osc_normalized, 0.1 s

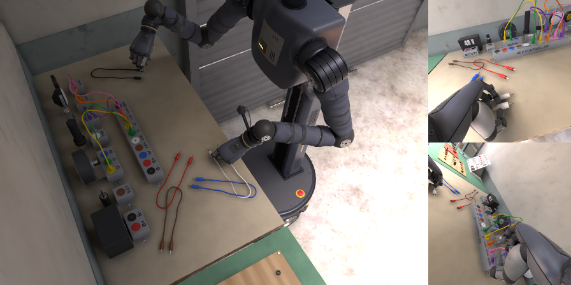R 504 -247 190, 28 12 -95, 60 75 27, 16, tips 17 25 106, 17 68 108, 6 44 75, -10 40 66, -22 39 60. L 367 124 16, 6 -43 -90, -99 -14 0, 1, tips 17 -35 106, 20 -56 108, 6 -45 63, -10 -43 56, -22 -42 51. Base. Camera 751 811 1214, -26 -51 -82, -89 46 0

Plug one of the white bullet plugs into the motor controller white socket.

[-0.010, 0.014, -0.011, -0.004, 0.007, -0.012, 0.67, 0.000, 0.000, 0.000, 0.000, 0.000, 0.000, 0.000, 0.000, 0.000, 0.000, 0.000, 0.000, 0.000, 0.000, 0.000, 0.035, 0.029, 0.112, -0.003, -0.007, -0.055, 0.99, 0.000, 0.000, 0.000, 0.000, 0.000, 0.000, 0.000, 0.000, 0.000, 0.000, 0.000, 0.000, 0.000, 0.000, 0.000, 0.000, 0.000, 0.000]
